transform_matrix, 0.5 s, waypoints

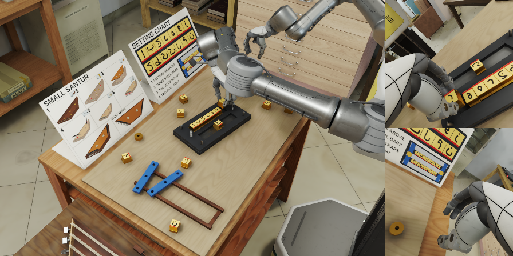R 623 -258 962, 0 0 -100, 96 -29 0, 40, tips 14 23 134, 26 79 135, 7 79 135, -11 43 71. L 624 35 907, 0 0 -100, 96 -29 0, 20, tips 15 -31 134, 26 -68 135, 6 -67 135, -11 -47 60. Base. Camera 163 1063 1843, 36 -62 -70, -86 -50 0
right matrix: 0.292 0.956 0.001 0.623 0.956 -0.292 -0.004 -0.258 -0.004 0.002 -1.000 0.962; gripper: 0.040; thumb: 0.014 0.023 0.134; index: 0.026 0.079 0.135; middle: 0.007 0.079 0.135; ring: -0.011 0.043 0.071
left matrix: 0.292 0.956 0.001 0.624 0.956 -0.292 -0.002 0.035 -0.001 0.001 -1.000 0.907; gripper: 0.020; thumb: 0.015 -0.031 0.134; index: 0.026 -0.068 0.135; middle: 0.006 -0.067 0.135; ring: -0.011 -0.047 0.060
base: 0.000 0.000 0.000

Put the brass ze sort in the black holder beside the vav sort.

right matrix: 0.286 0.958 -0.005 0.623 0.958 -0.286 -0.001 -0.258 -0.002 -0.005 -1.000 0.963; gripper: 0.041
left matrix: 0.321 0.947 -0.001 0.624 0.947 -0.321 0.000 0.036 -0.001 -0.001 -1.000 0.896; gripper: 0.006; thumb: 0.016 -0.053 0.127; index: 0.024 -0.057 0.131; middle: 0.006 -0.056 0.130; ring: -0.011 -0.046 0.060
base: 0.000 0.000 0.001
